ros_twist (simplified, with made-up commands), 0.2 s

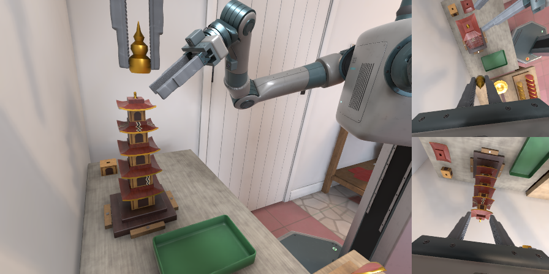R 626 279 323, 57 51 -65, -67 74 -1, 56. L 562 461 390, 1 0 -100, -87 -50 -1, 26. Base. Camera 403 718 396, 22 -91 -35, -96 -26 6

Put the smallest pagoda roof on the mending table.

right_twist: {linear: {x: 0.088, y: 0.090, z: -0.015}, angular: {x: 0.00, y: 0.00, z: 0.00}}
right_gripper: {position: 0.056}
left_twist: {linear: {x: -0.050, y: 0.072, z: -0.038}, angular: {x: 0.01, y: -0.01, z: -0.06}}
left_gripper: {position: 0.000}
cmd_vel: {linear: {x: 0.000, y: 0.000}, angular: {z: 0.00}}
